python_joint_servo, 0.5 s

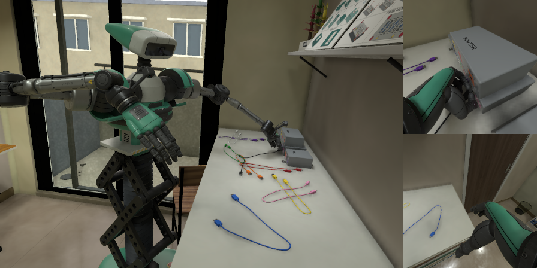R joints 68 106 -51 127 94 -54 57, 416 -336 321, 15 44 -88, 94 -34 -1, 96, tips 15 -12 123, 21 106 124, 4 106 125, -13 107 122, -28 104 102. L joints 68 74 -99 60 45 -48 138, 454 734 18, 47 16 -87, 32 -95 1, 4, tips 19 -33 107, 18 -58 108, 6 -45 63, -10 -43 56, -22 -42 51. Torso joints 341. Base. Camera 851 -860 568, -50 81 -29, 84 54 5
right.servo_j([1.181, 1.849, -0.896, 2.221, 1.637, -0.941, 0.989])
right.gripper.move(0.096)
right.move_thumb(0.015, -0.012, 0.123)
right.move_index(0.021, 0.106, 0.124)
right.move_middle(0.004, 0.106, 0.125)
right.move_ring(-0.013, 0.107, 0.122)
right.move_little(-0.028, 0.104, 0.102)
left.servo_j([1.194, 1.284, -1.732, 1.043, 0.784, -0.832, 2.414])
left.gripper.move(0.004)
left.move_thumb(0.019, -0.033, 0.107)
left.move_index(0.018, -0.058, 0.108)
left.move_middle(0.006, -0.045, 0.063)
left.move_ring(-0.010, -0.043, 0.056)
left.move_little(-0.022, -0.042, 0.051)
torso.move(0.341)
base.move(0.000, 0.000, 0.000)

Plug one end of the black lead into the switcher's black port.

right.servo_j([1.181, 1.850, -0.896, 2.222, 1.637, -0.940, 0.989])
left.servo_j([1.197, 1.335, -1.726, 1.147, 0.753, -0.914, 2.483])
left.gripper.move(0.000)
left.move_thumb(0.019, -0.036, 0.105)
left.move_index(0.019, -0.055, 0.105)
left.move_middle(0.006, -0.044, 0.065)
left.move_ring(-0.010, -0.042, 0.057)
left.move_little(-0.021, -0.041, 0.053)
base.move(0.000, 0.000, -0.001)
